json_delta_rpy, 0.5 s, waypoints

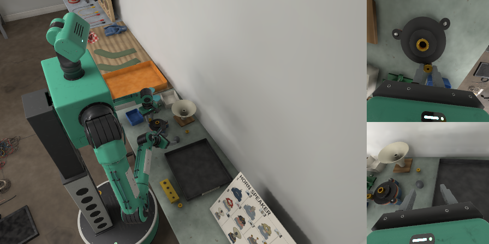R 421 -60 944, 75 20 -64, 26 -97 0, 66. L 399 205 873, 0 0 -100, -99 -15 0, 23. Base. Camera 32 -954 2183, 31 59 -75, 88 -47 0

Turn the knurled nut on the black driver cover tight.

{"right": {"position": {"x": 0.2, "y": 0.6, "z": 0.0}, "rotation": {"roll": -0.1, "pitch": 0.0, "yaw": 0.0}}, "left": {"position": {"x": 0.2, "y": -0.3, "z": 0.0}, "rotation": {"roll": 0.0, "pitch": 0.0, "yaw": -49.3}, "grip": 0.00}, "base": {"forward": 0.2, "left": 0.1, "turn_left": 0.0}}
